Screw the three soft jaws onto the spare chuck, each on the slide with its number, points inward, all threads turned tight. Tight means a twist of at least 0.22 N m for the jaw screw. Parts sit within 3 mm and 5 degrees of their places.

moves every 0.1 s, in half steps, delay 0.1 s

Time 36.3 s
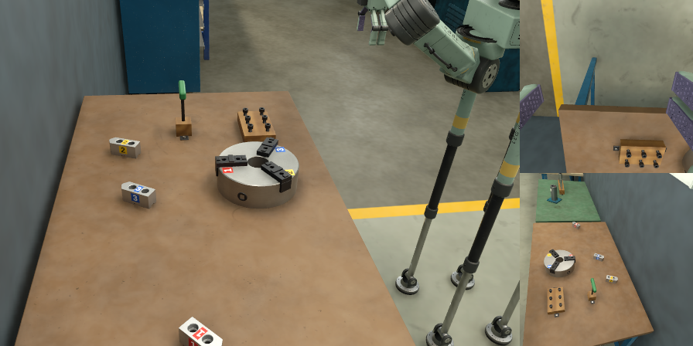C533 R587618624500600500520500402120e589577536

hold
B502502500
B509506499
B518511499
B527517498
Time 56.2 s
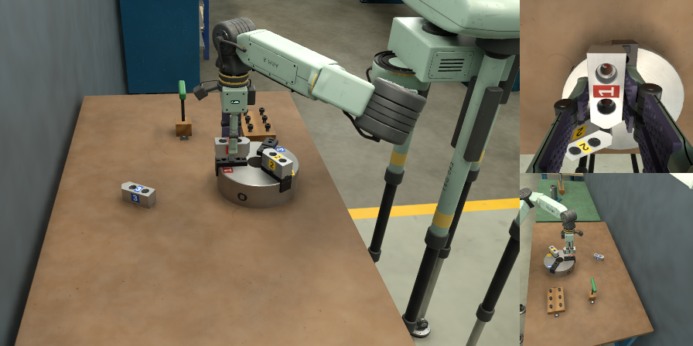C533 R490642501500600499485501599032e558590441

R501526519
R500516506
hold
hold
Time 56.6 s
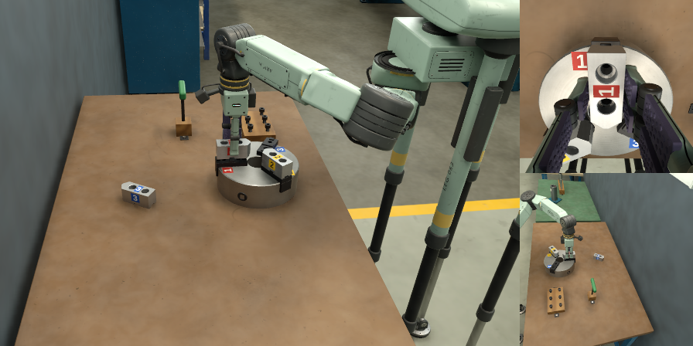C533 R490647505500600500484500599032e554593441

hold
R500502500
R500506500
R500508500
R500508500
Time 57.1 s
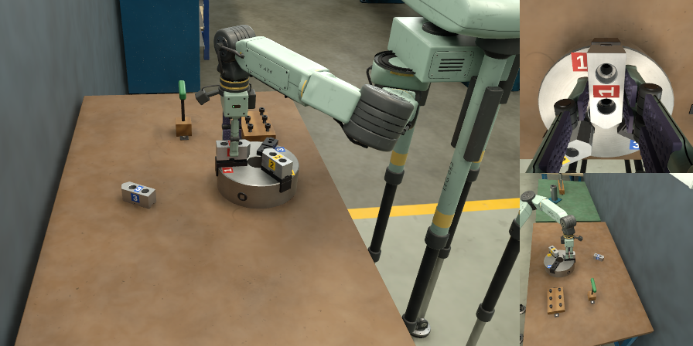C533 R490648505500600500484500599032e554593441

R500508500
R500508500
R500508500
hold
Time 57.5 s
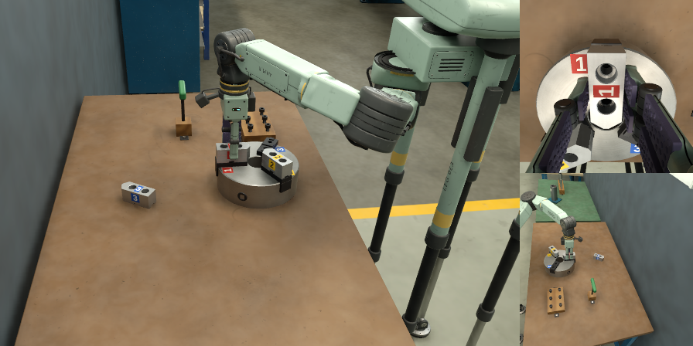C533 R490649505500600500484500599032e554594441

hold
R500504500500500500514
R500496500
R500474500
R494448498500502500516
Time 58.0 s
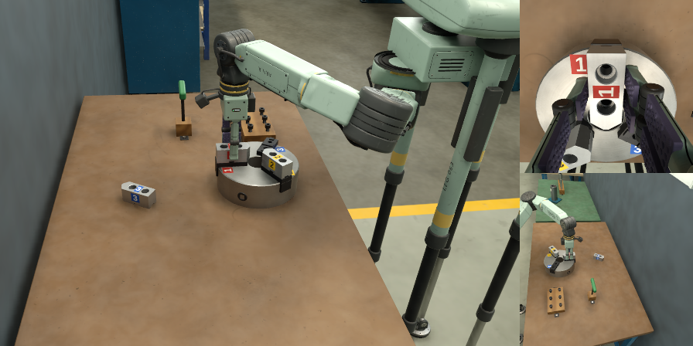C533 R490649505500600500484500599038e554594441

R466444488500510500500
R434458476500520500500
R405486468500526500500
R396512465498530499500
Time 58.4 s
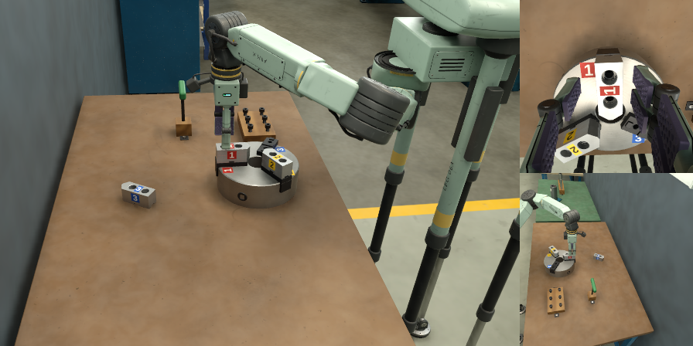C533 R483639502500600500491500600054e551591443

R391530461498532499500
R392538462499532502500
R392544462499532502500
R394544462499532502500
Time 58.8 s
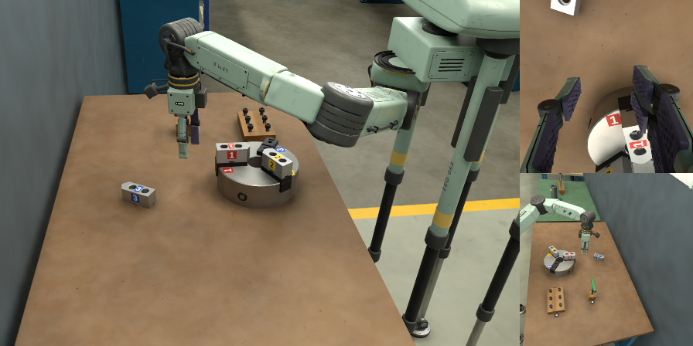C533 R461644495501600500513499599054e537597448

R398548464499530504500
R408550466499526504500
R438554477497518503500
R468556488498510501500
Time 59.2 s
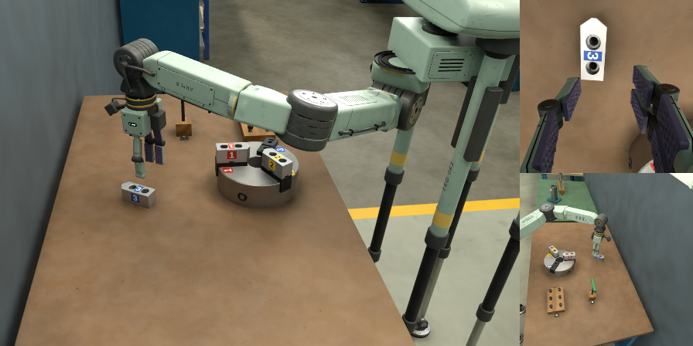C533 R441653487501600501533499594054e524604456

R488538497
hold
R500500500
R500500500499500502500
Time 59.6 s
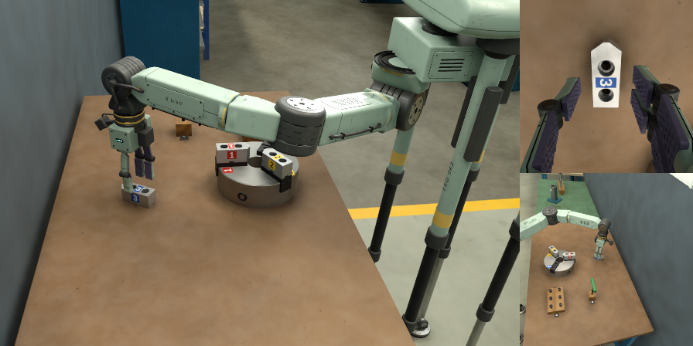C533 R436661486501600500537500593054e522608458

R500500500
R500502500500500500492
R500516500
R500532500
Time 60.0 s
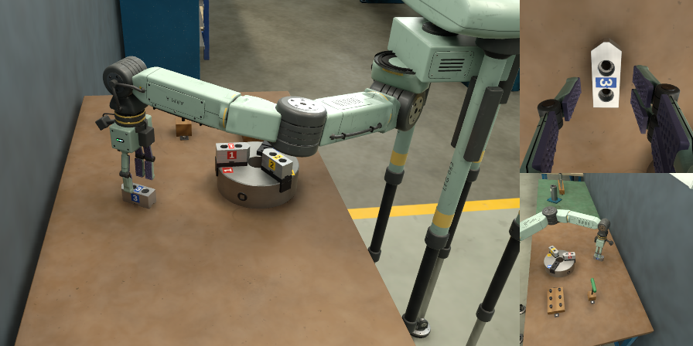C533 R437661486500600500537500593054e522608457

R500538500
R500534500
R500522500
R500514500
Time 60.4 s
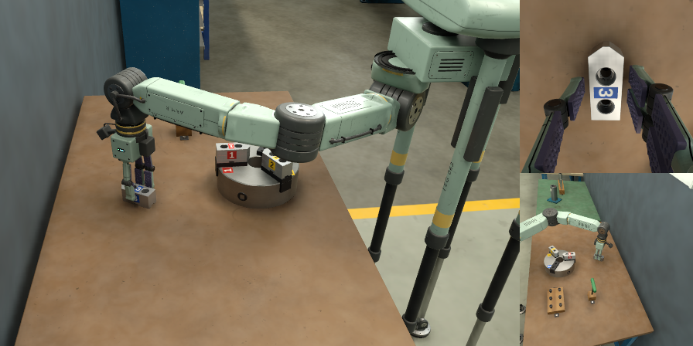C533 R436668486500600500537500593046e522611457

hold
hold
R500500500500500500476
hold
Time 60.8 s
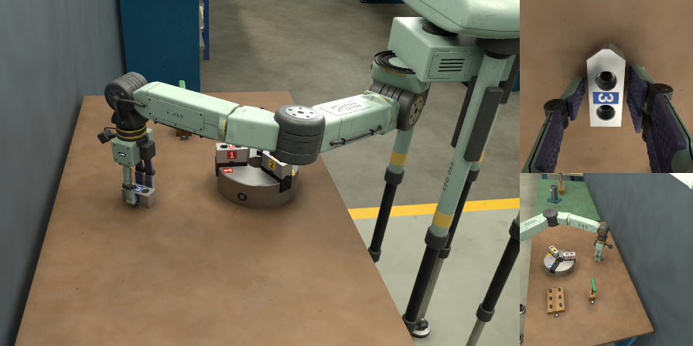C533 R436669486500600500537500593046e522612456

hold
hold
hold
hold
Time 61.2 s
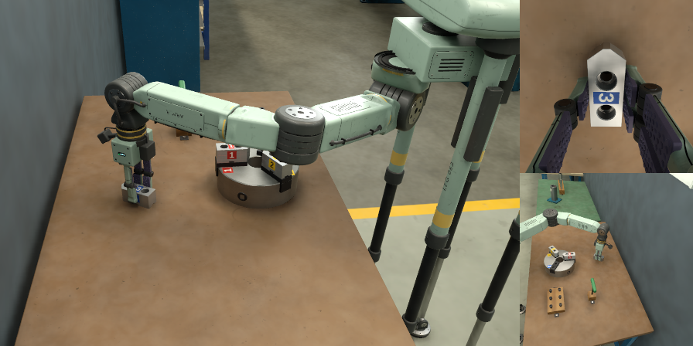C533 R436669486500600500537500593032e522612456

hold
hold
R500474500
R502446501500498500500
R517418507501484502500
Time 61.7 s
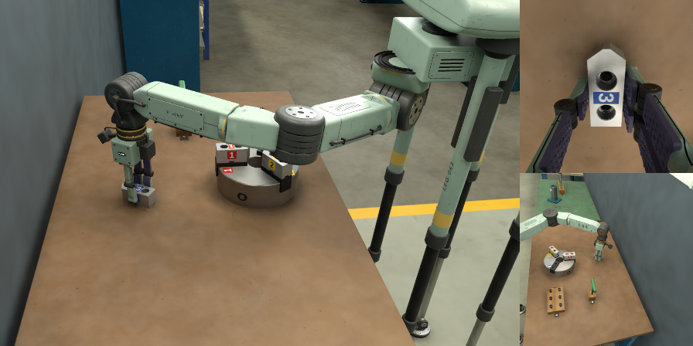C533 R437668486501600500537500593032e522611457

R535406517500466500500
R559416528500442500500
R580432540500420500500e545458474
R591446546500410500500e552460472
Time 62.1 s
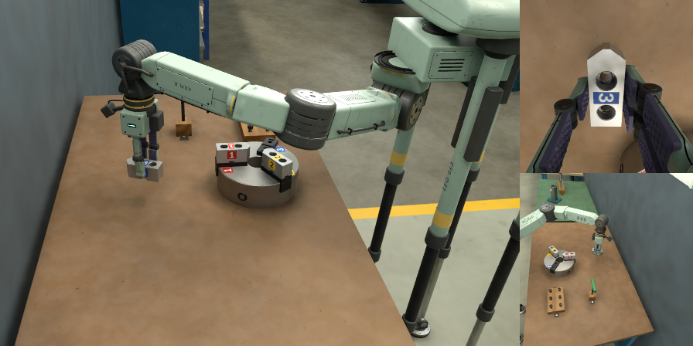C533 R443651489499600500515500599032e526601455

R593450546502410499500e552454478
R596456547503414497500
R600464549503420497500
R602476549501434498500
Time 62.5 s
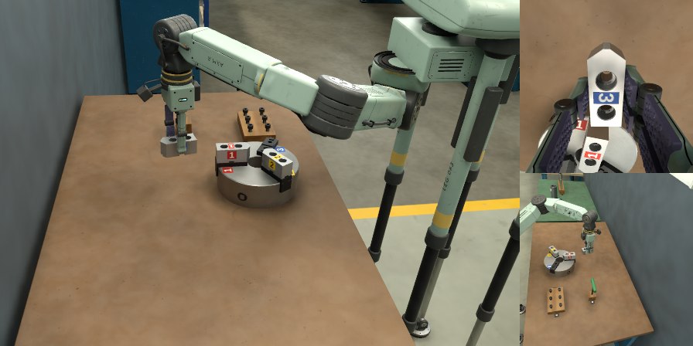C533 R462641498499600500453500589032e538592450

R602488549501450498500e541492481
R604496552501458498500e535504479
R606500552502462499500e534500483
R606500552501464498500e525504485
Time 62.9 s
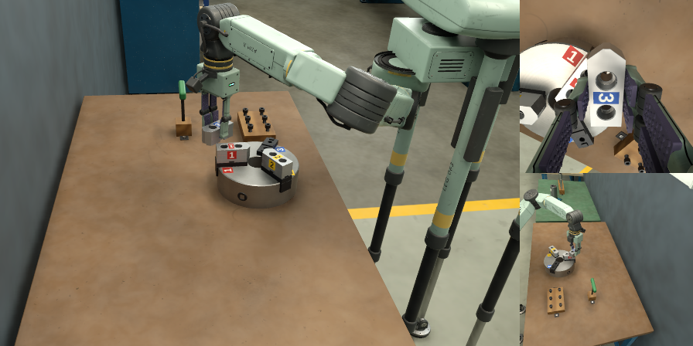C533 R483638509499600499423499563032e548588446

R604500550501466498500e522504488
R596514547503468497500e519500491
R582526541503472497500e505516491
R553538526501482498500e490530491
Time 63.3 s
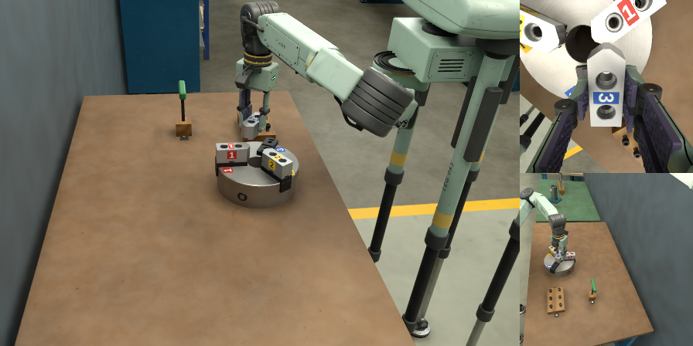C533 R504639519499600499409499543032e553587444

R524542511
R505532504
R501516502
hold
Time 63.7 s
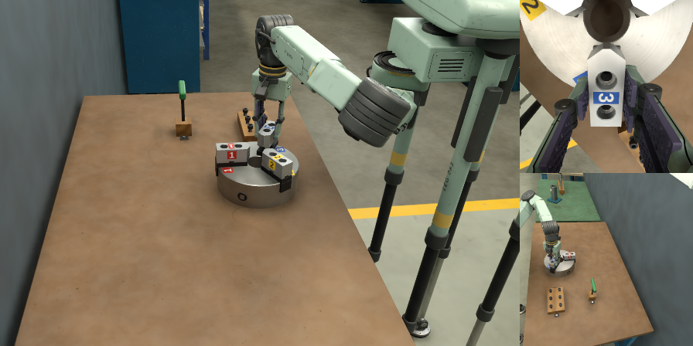C533 R511646522500600499406500535032e552592442

R500500500
hold
hold
R501504498
R501508498502498501500
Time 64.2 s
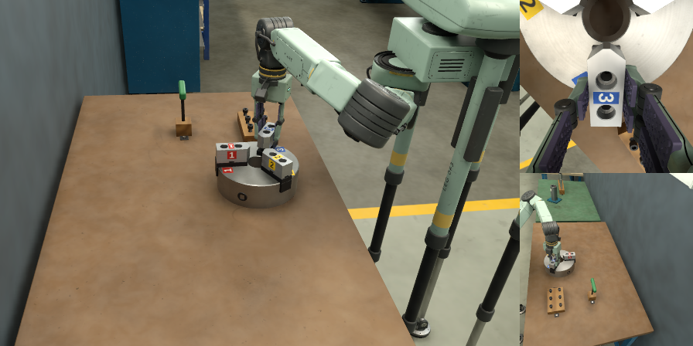C533 R511647522500600499406500535032e552592442

R500510500
R500508500500500500500
R500508500
R500508500
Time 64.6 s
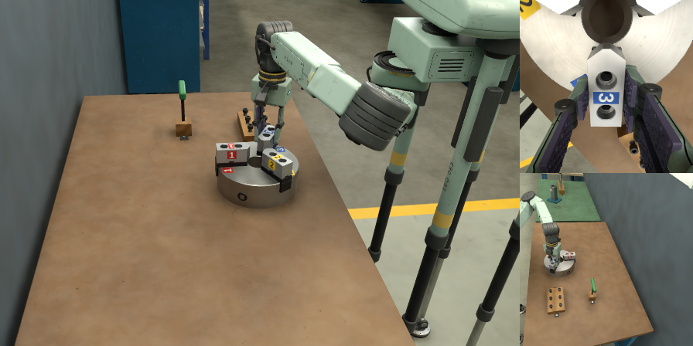C533 R511649522500600500406500535032e552593442

hold
hold
R500504500500500500514
R500498500
R500478500
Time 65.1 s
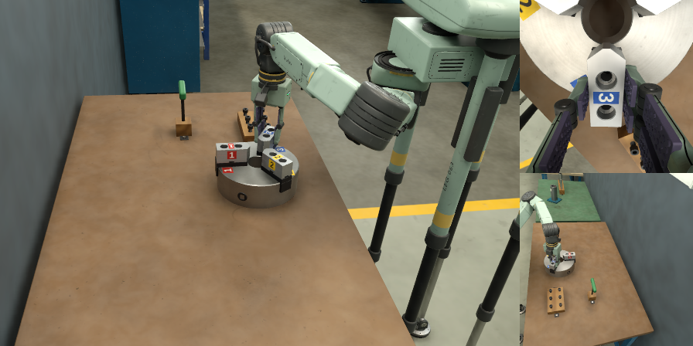C533 R511649522500600500406500535032e552593442

R499456504500500500492
R495448525
R487454552500500500500
R479472579e418482553
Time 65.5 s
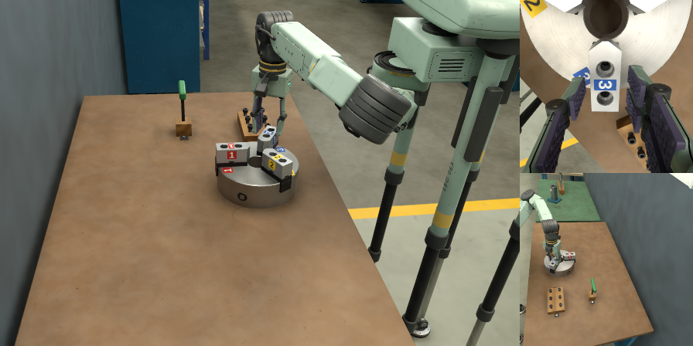C533 R511642524500600500406500535041e551589444

R475492597e396500563
R473502605e401494575
R473506607e403500582
R476518603e407518583
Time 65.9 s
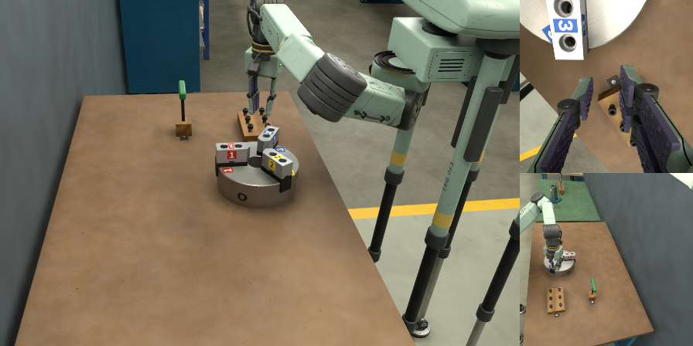C533 R506639543500600500406500535028e532586457

R477538591e424520573
R482560568e446522555
R490574541
R497568518
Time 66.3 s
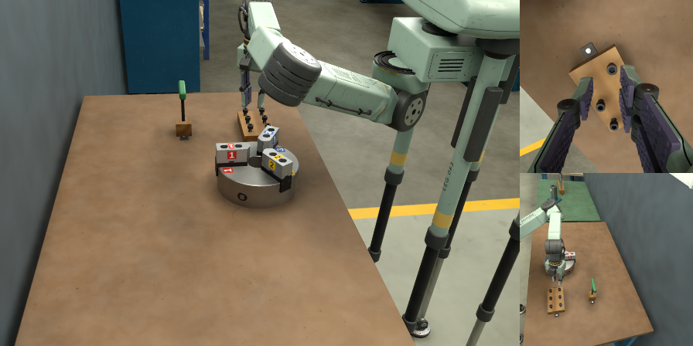C533 R501646561500600499406501535028e516589473

R499550504
R500530500
R501516498
hold
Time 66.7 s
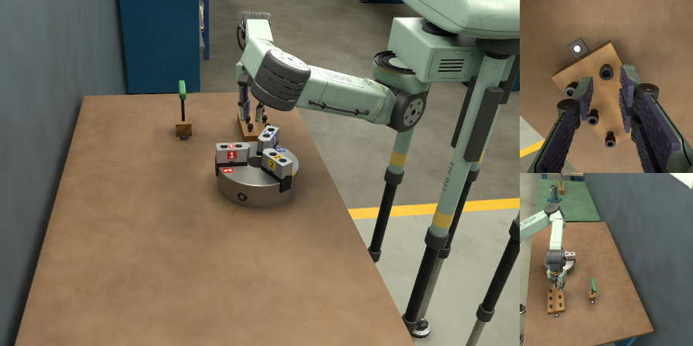C533 R501657564500600499406500535028e513593475

R499502498
hold
hold
R500508500
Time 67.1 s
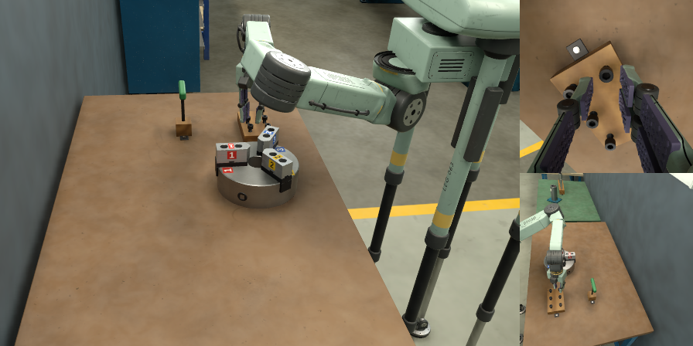C533 R501658564500600500406500535028e513593474

R500516500
R500520500
R500516500
R502510501
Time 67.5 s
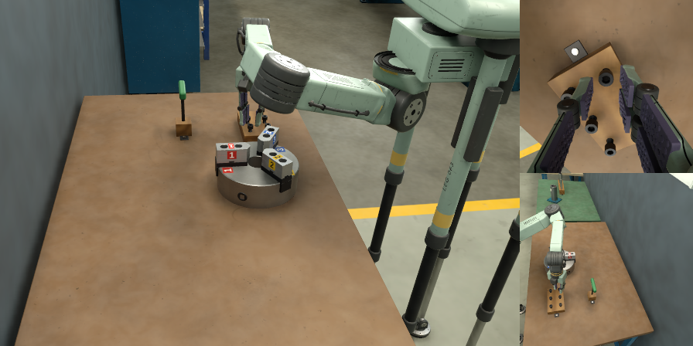C533 R501660563500600500406500535028e513594474

R500506500
hold
hold
R500500500500500500482
